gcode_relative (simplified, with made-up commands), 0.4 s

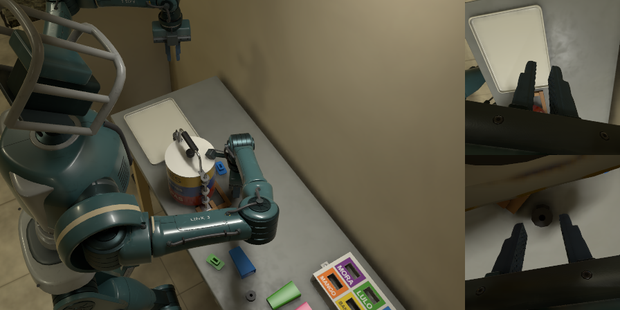R 451 -30 46, 0 0 -100, 51 86 0, 40. L 420 380 247, 0 0 -100, 95 -31 0, 16. Base. Camera 63 -684 1214, 29 53 -80, 90 -44 4

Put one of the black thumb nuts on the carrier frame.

T1 G91 G1 X-0.4 Y0.1 Z-2.1 A0.0 B0.1 C-0.5 S39.8
